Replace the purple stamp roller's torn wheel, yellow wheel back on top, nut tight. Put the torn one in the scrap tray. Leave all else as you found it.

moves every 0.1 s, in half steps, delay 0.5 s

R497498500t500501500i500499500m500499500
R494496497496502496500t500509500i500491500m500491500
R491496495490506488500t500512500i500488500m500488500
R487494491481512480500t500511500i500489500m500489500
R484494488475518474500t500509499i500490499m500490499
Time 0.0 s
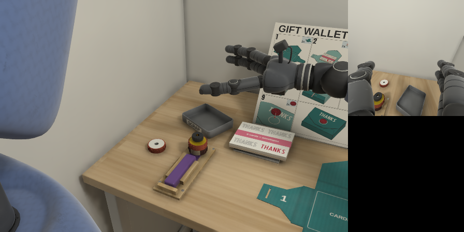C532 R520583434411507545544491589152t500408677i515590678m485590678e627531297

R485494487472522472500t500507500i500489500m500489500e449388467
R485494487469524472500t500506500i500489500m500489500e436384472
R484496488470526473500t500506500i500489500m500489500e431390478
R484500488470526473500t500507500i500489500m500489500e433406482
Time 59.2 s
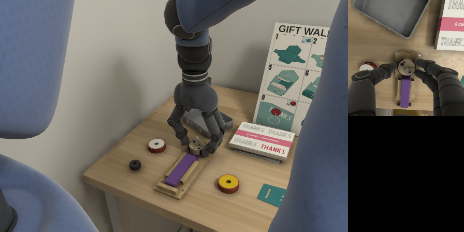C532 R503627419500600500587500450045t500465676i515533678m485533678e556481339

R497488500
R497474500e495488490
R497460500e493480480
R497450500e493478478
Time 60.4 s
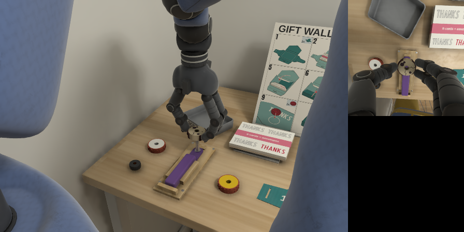C532 R503614419500600500587500450041t500468676i515531678m485531678e554475332

R513492563500526500500
R516498580500526500500
R518498590500526500500
R517500588501526499500e473532551
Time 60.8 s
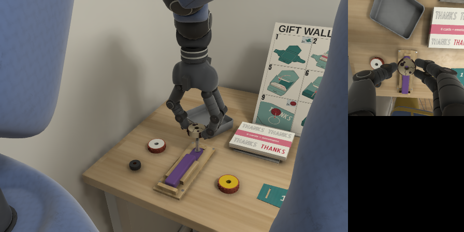C532 R503613420500600500587500450041t500468676i515531678m485531678e554475332

R518500581501526499500
R516504571501524499500
R512516549501520499500
R503524524501514499500
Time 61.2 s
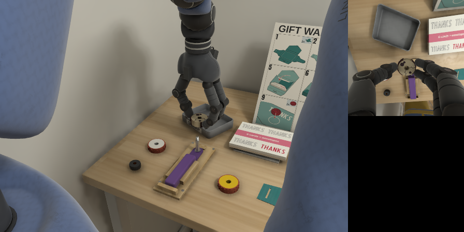C532 R506612432500600500576500435041t500468676i515531678m485531678e552479339

R497516506
hold
R499496499503500500500
hold
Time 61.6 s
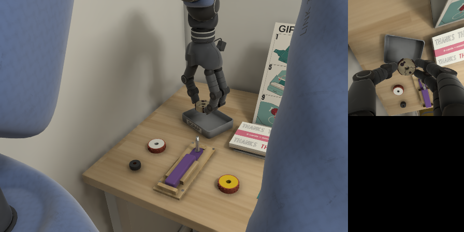C532 R510613450499600499563500422041t500468676i515531678m485531678e547486349

hold
hold
R499498499
hold
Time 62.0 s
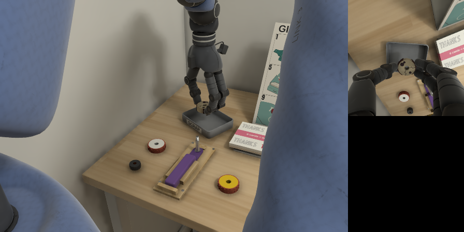C532 R511616453500600499558499418041t500468676i515531678m485531678e547489352

hold
hold
R500498497
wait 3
R507514507500492500500
R516532512500486500500
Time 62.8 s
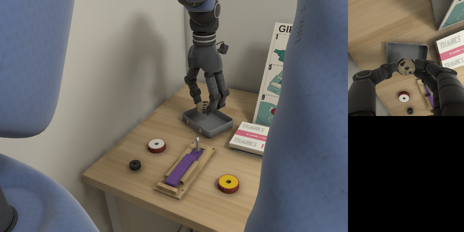C532 R511616453500600500558500418041t500468676i515531678m485531678e548490352

R512546511500490500500
R504548504
R500540500
R499526499
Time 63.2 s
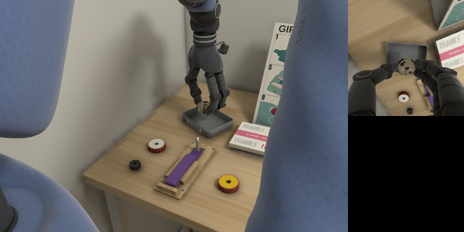C532 R511616453500600500558500418041t500468676i515531678m485531678e548489352

R497512497
hold
hold
hold
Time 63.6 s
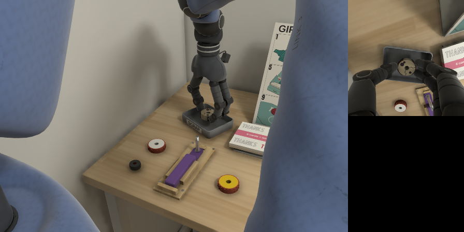C532 R514625455499600500563500422041t500468676i515531678m485531678e549494355

Rt500510497i500492498m500492498
Rt500503499i500497499m500497499
Rt500499500i500501500m500501500
Rt500498500i500502500m500502500
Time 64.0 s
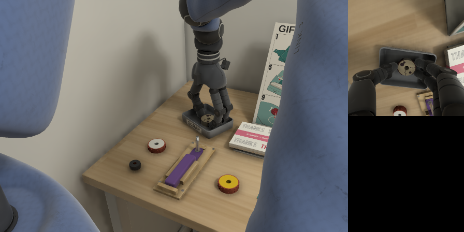C532 R514629455500600500563500422041t500468676i515531678m485531678e550496357

Rt500498500i500502500m500502500
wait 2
R499496499i500501500
R499492499m500501500
R499470499t500499500i500501500
R494448497t500496500i500504500m500504500
R469448480
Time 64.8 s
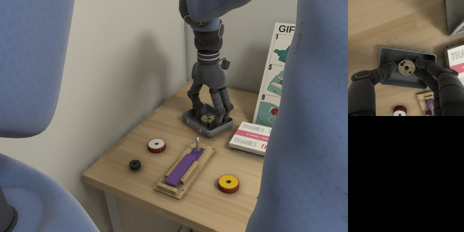C532 R514629455500600500563500422046t500465676i515533678m485534678e550496357

R440466459e481472482
R421484444e481476485
R411494438e485484492
R408498438e490490496
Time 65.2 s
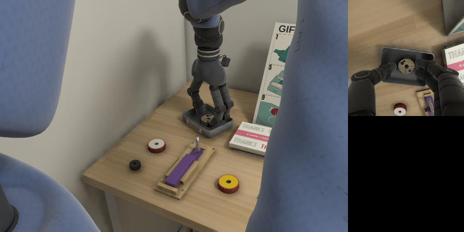C532 R514625455500600500563500422048t500464676i515534678m485535678e550495356

R408498438
R411500438
R417504443
R442516460
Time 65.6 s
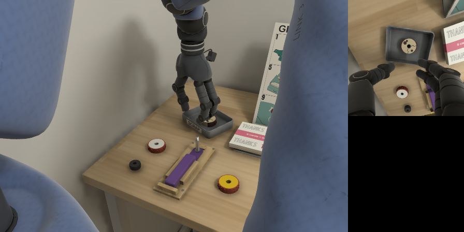C532 R501619446500600501563500422054t500461676i515537678m485538678e547488351

R469526477
R487520491
R496508496
hold
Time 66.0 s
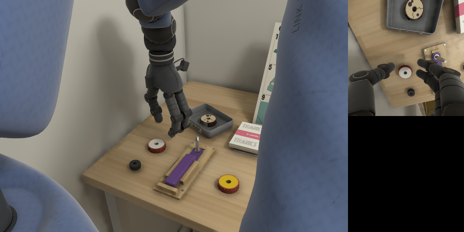C532 R482620432500600501563500422054t500461676i515538678m485538678e544485350

hold
hold
hold
R499514499
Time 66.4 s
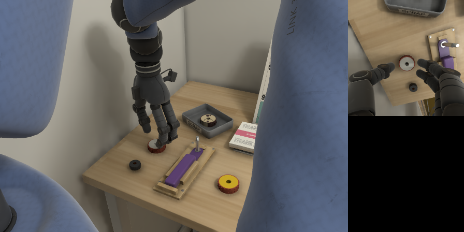C532 R476624428500600500563500422054t500461676i515538678m485538678e542487352

R497530497
R497532497
R499522499
R499510499
hold
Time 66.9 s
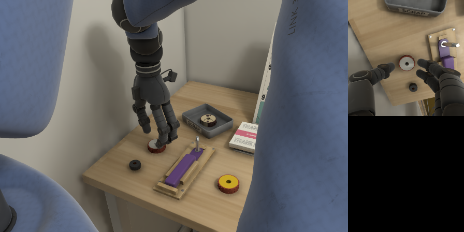C532 R476624428500600500563500422054t500461676i515538678m485538678e543487352

hold
Rt500507500i500492500m500492500
Rt500501500i500499500m500499500
Rt500505499i500496499m500496499
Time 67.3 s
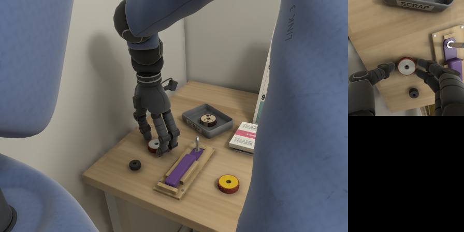C532 R476630428500600500563500422055t500461676i515538678m485538678e543491355

Rt500504500i500495500m500495500
Rt500504500i500496500m500496500
Rt500503501i500496501m500496501
Rt500501500i500499500m500499500
Rt500506499i500495499m500495499
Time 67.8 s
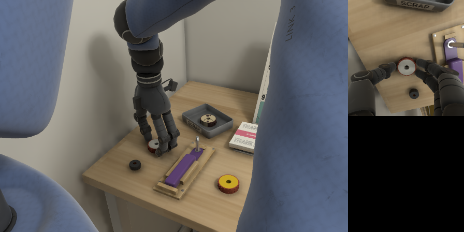C532 R476630428500600500563500422047t500464676i515534678m485534678e543491355

Rt500512497i500491498m500491498
Rt500513496i500490497m500491497
Rt500514496i500489497m500489497
Ri500489497
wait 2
R499472499e491484489
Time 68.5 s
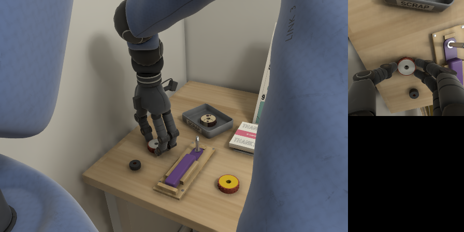C532 R476630428500600500563500422040t500468676i515530678m485531678e543491355

R501446499500496500500
R512422490500490500500
R527420479499484499500
R551438465500478500500
R570466453500472500500
R580486448500470500500e550474440
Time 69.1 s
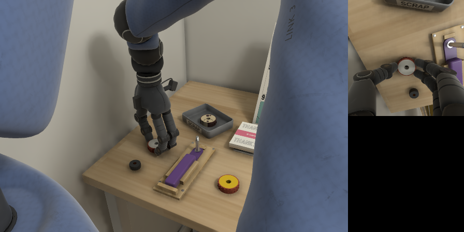C532 R476629428500600500563500422040t500468676i515530678m485530678e543489354

R574496451499472499500e543478447
R555500464499476499500e531486463
R533502476499482499500e520494478
R515502489499490499500e507500493
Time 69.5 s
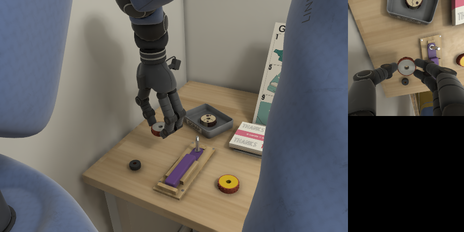C532 R482614424500600500571500430040t500468676i515530678m485530678e546480343

R503500497e503502500
Re499502504
hold
hold
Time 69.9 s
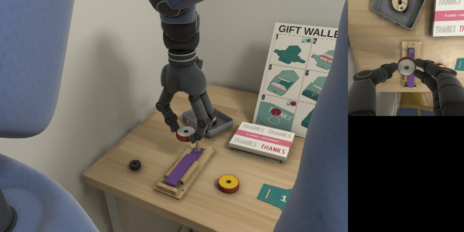C532 R497612414500600501584501446040t500468676i515530678m485530678e555475331

hold
hold
hold
hold
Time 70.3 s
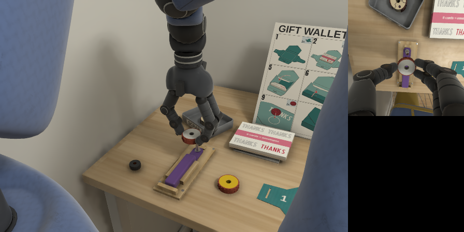C532 R500613413500600500587500450040t500468676i515530678m485530678e556474330

hold
hold
R506502517
R516504533
R516508533
R511510521
R503506508
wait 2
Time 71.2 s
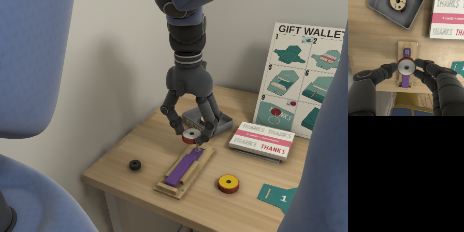C532 R500613414500600500587500450040t500468676i515530678m485530678e556475330

R497500500
R497504500
R497508500
R497510500
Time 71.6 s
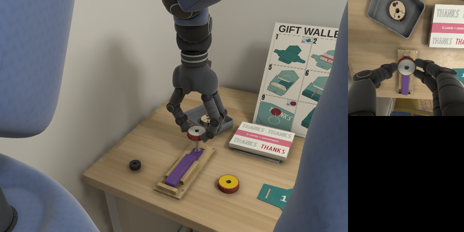C532 R503615419500600500586500450040t500468676i515530678m485530678e556477333

R499510499
R499510499
R497510500
R497510500
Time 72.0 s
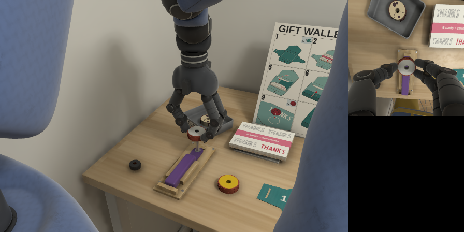C532 R503616419500600500587500450040t500468676i515530678m485530678e556477334

R497510500
R497510500
R497508500e497504506
R499508499
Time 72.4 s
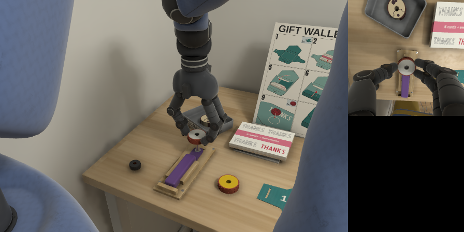C532 R503618419500600500587500450040t500468676i515530678m485530678e557478335

R497508500
R497510500
R497510500
R497510500
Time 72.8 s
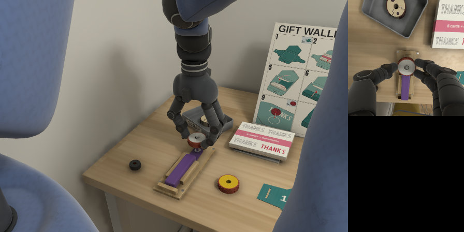C532 R503621419500600500587500450040t500468676i515530678m485530678e557480336

R499510499
R499510499
R497510500
R496508499
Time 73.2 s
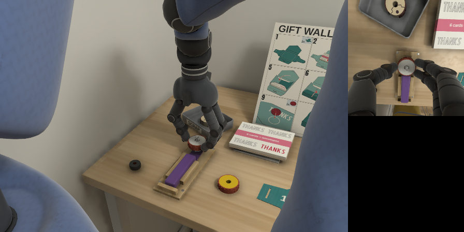C532 R503623419500600500586500450040t500468676i515530678m485530678e557481337

R496504499
R497498500
hold
hold
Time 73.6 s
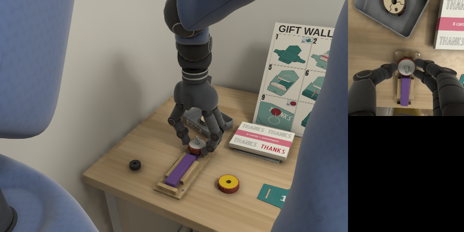C532 R503626419500600500586500450040t500468676i515530678m485530678e557482338

hold
hold
hold
Rt500511497i500491498m500492498
Rt500504499i500497499m500497499
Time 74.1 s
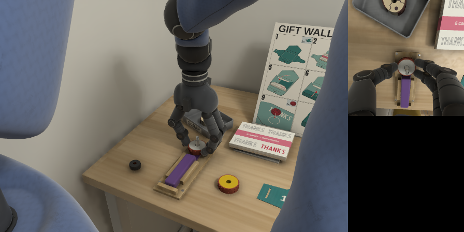C532 R503627419500600500586500450041t500468676i515531678m485531678e557482339

Rt500499500i500501500m500501500
Rt500498500i500502500m500502500
R499498499t500497500i500503500m500503500
Rt500496500i500504500m500504500
Rt500494500i500506500m500505500
Rt500496500i500504500
hold
Ri500501500
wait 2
R497494500
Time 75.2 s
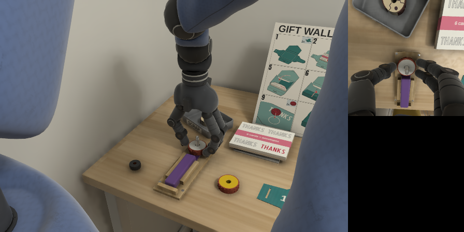C532 R503627419500600500587500450050t500463676i515535678m485535678e558482339

R497474500
R498452496
R508436480
R519434458
R532454435499500501500
R539480419e545480430
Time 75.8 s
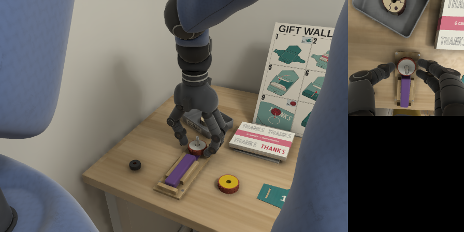C532 R503626419500600500587500450054t500461676i515538678m485538678e557482339

R544498413e546484431
R541504413
R533526425
R526548442
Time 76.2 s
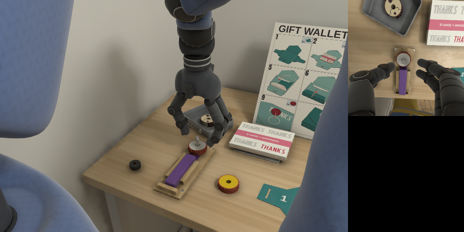C532 R505615415500600501587500450054t500461676i515538678m485538678e559476329

R516554468
R504542487e511518518
R498522496
hold
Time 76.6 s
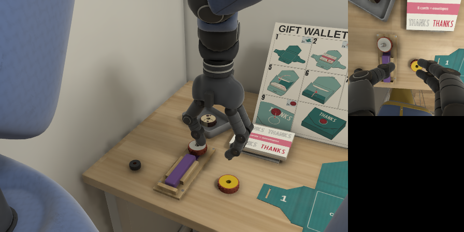C532 R515613397499600501587501450054t500461676i515538678m485538678e570472314

hold
R497498500
hold
hold
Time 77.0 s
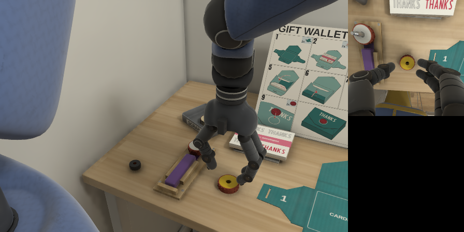C532 R519623389499600500587501450054t500461676i515538678m485538678e576476314

hold
R497514500
R499528501
R499530501
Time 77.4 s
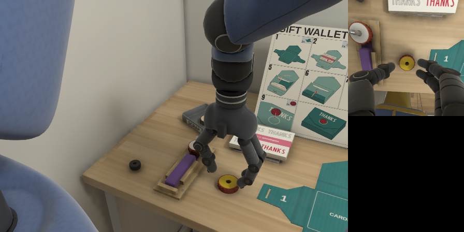C532 R519624388500600500587500450054t500461676i515538678m485538678e576476314

R497522500
R496512499
hold
hold
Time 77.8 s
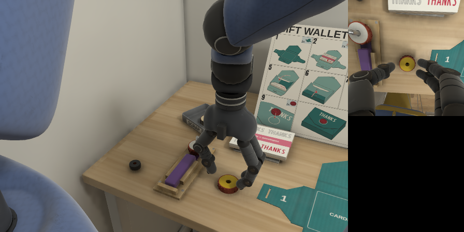C532 R519626388500600500587500450054t500461676i515538678m485538678e576477315

Rt500503500i500496500m500496500
Rt500511500i500489500m500489500
Rt500503500i500497500m500498500
Rt500501500i500498500m500498500
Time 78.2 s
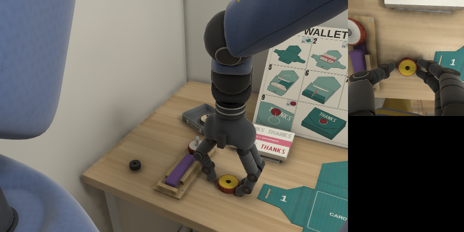C532 R519631389500600500587500450054t500461676i515538678m485538678e577480319

Rt500502499i500498499m500498499
Rt500509498i500493498m500493498
Rt500514497i500489498m500489498
hold
Rt500513497i500489498m500489498
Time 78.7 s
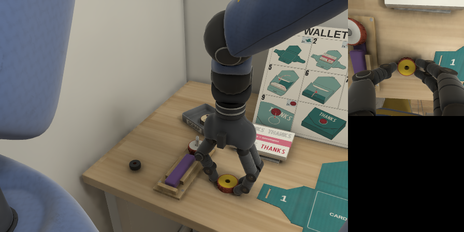C532 R519631389500600500587500450043t500466676i515532678m485532678e577480319

hold
hold
R497470500
R497440503e489470465
R487420515e474462466
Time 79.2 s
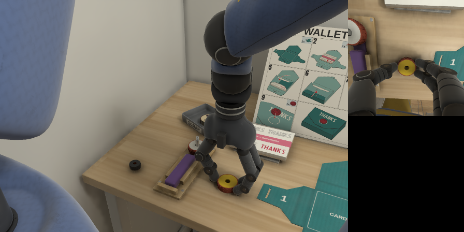C532 R519631389500600500587500450041t500468676i515531678m485531678e577480319

R470420532
R453442555
R440470572
R436492579e442508569
R438498574
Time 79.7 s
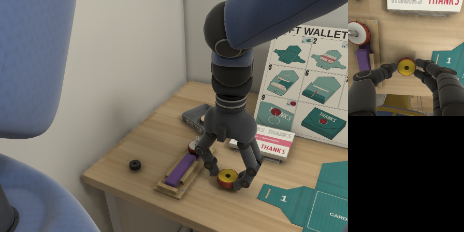C532 R519625389500600500587500450041t500468676i515531678m485531678e576477315

R452500556
R466502537
R484502518
R493500505
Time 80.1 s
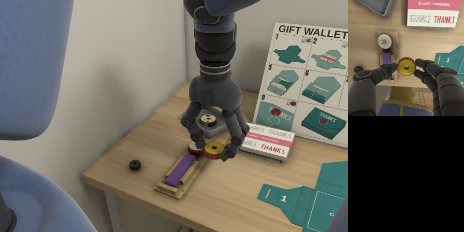C532 R510612400500600500587500450041t500468676i515531678m485531678e567473318

hold
hold
hold
hold
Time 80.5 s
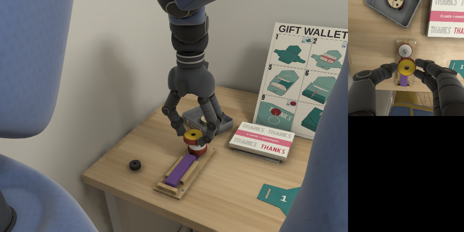C532 R500613412500600499587500450041t500468676i515531678m485531678e557475329

hold
R506502517
R517506532
R517510532
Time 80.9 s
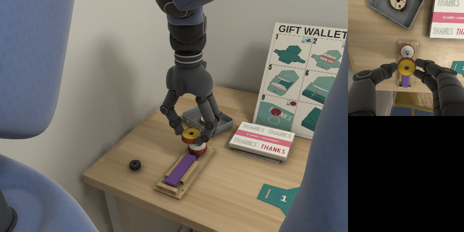C532 R499613413500600500587500450041t500468676i515531678m485531678e557475330

R511510521
R505506510
R500500503501500499500
hold
hold
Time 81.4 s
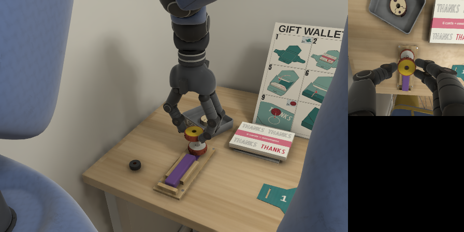C532 R502614417499600500587500450041t500468676i515531678m485531678e557476332

hold
R497504500
R497508500
R497510500
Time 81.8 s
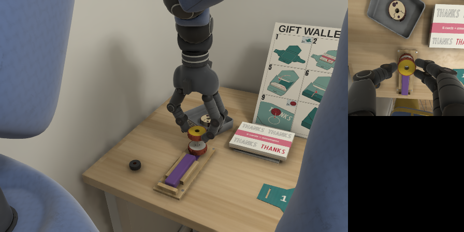C532 R503615419500600500587500450041t500468676i515531678m485531678e557478333

R497510500
R496510499
R496510499
R499510499
R499510499
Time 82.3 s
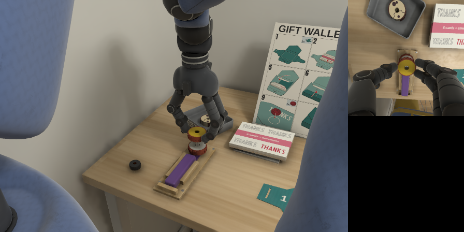C532 R503616419500600500587500450041t500468676i515531678m485531678e557478334

R497510500e496504507
R497508500
R497508500
R497510500
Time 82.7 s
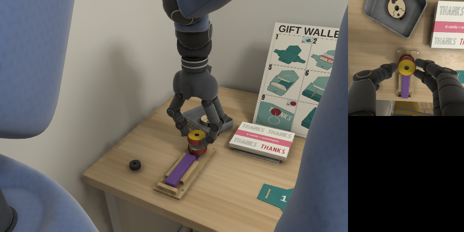C532 R503619419500600500587500450041t500468676i515531678m485531678e557479335

R497508500
hold
R497498500
hold
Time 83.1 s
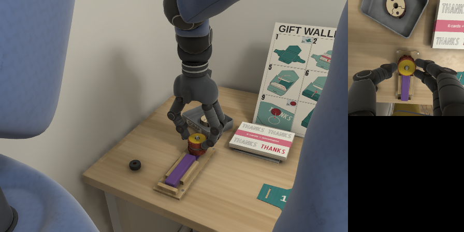C532 R503621419500600500587500450041t500468676i515531678m485531678e557480336

hold
hold
hold
hold
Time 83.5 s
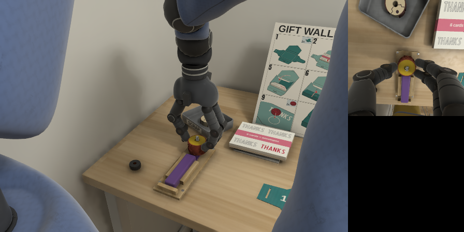C532 R503623419500600500587500450041t500468676i515531678m485531678e557481337

Rt500508498i500493499m500493499
Rt500502500i500498500m500498500
Rt500499500i500501500m500501500
Rt500498500i500502500m500502500
Rt500497500i500503500m500504500
Rt500495500i500505500m500505500
R499498499t500495500i500505500
Rt500497500
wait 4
